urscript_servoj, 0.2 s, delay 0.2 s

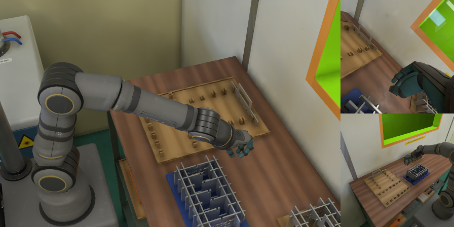R joints 18 6 0 111 32 30 -42, 508 -78 115, 3 7 -100, 100 4 4, 7, tips 13 30 104, 18 49 105, 3 49 105. Torso joints 492. Base. Camera 116 -702 1015, 22 65 -72, 95 -32 0
servoj([0.3162, 0.1086, 0.0053, 1.9387, 0.5615, 0.5257, -0.7345])
rq_move(234)
set_thumb([0.013, 0.030, 0.104])
set_index([0.018, 0.049, 0.105])
set_middle([0.003, 0.049, 0.105])
set_torso([0.492])
set_base([0.000, 0.000, 0.0000])

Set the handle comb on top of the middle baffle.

servoj([-0.0152, 0.2645, -0.0188, 1.7341, 0.1227, 0.4644, -0.1052])
rq_move(233)
